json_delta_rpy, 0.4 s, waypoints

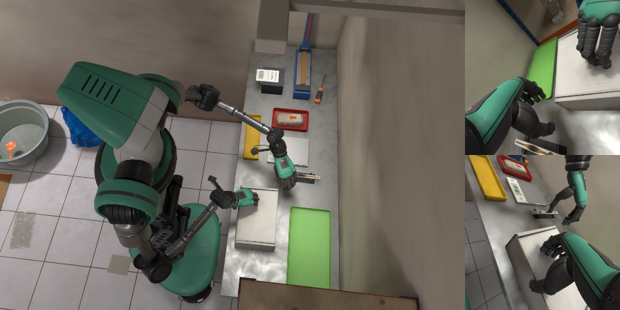R 358 9 107, 4 -1 -100, 81 59 3, 62, tips 15 8 124, 21 86 126, 4 85 126, -12 86 122, -28 88 109. L 513 119 118, 6 -6 -100, -46 88 -9, 52, tips 15 -13 125, 21 -80 125, 4 -80 125, -13 -80 121, -28 -82 110. Base. Camera 384 -639 1687, -5 48 -87, 99 10 0

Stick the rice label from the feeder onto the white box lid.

{"right": {"position": {"x": 1.0, "y": -0.4, "z": 28.1}, "rotation": {"roll": 0.0, "pitch": 0.1, "yaw": 0.0}, "grip": 0.45, "thumb": {"thumb_x": 0.0, "thumb_y": 11.0, "thumb_z": 0.0}, "index": {"index_x": 0.0, "index_y": -11.1, "index_z": 0.0}, "middle": {"middle_x": 0.0, "middle_y": -11.4, "middle_z": 0.2}, "ring": {"ring_x": 0.0, "ring_y": -11.0, "ring_z": 0.0}, "little": {"little_x": 0.0, "little_y": -11.0, "little_z": 0.0}}, "left": {"position": {"x": 6.2, "y": 61.8, "z": 21.3}, "rotation": {"roll": 22.9, "pitch": -2.8, "yaw": -1.6}, "grip": 0.30, "thumb": {"thumb_x": 0.0, "thumb_y": -9.9, "thumb_z": 0.0}, "index": {"index_x": 0.0, "index_y": 12.7, "index_z": 0.0}, "middle": {"middle_x": 0.0, "middle_y": 12.7, "middle_z": 0.0}, "ring": {"ring_x": 0.0, "ring_y": 12.7, "ring_z": 0.0}, "little": {"little_x": 0.0, "little_y": 10.7, "little_z": -0.1}}}
